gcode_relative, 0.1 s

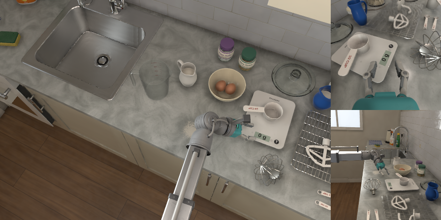R 670 543 80, 83 -26 -50, -29 -96 0, 41. Camera 298 216 1139, 8 44 -89, 95 -31 -6

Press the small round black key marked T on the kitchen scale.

G91 G1 X-15.8 Y8.5 Z-0.1 A0.0 B0.0 C2.0 S70.0
